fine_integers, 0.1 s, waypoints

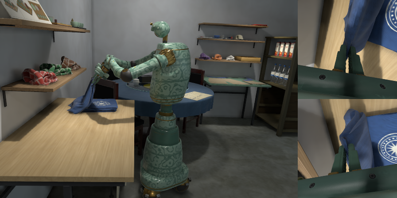R 632 -134 1039, 61 11 -78, -77 -12 -62, 7. L 596 90 1038, 61 10 -79, -78 -14 -62, 7. Base. Camera 249 1855 1397, -5 -96 -26, -100 4 5
63209,-13399,103901,-19554,16561,-5665,712,59567,9049,103773,-19728,16622,-5815,721,0,0,0

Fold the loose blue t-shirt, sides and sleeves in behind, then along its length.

60192,-13785,100901,-19539,16565,-5665,552,56550,8662,100773,-19582,16766,-5820,501,-4,-29,-5
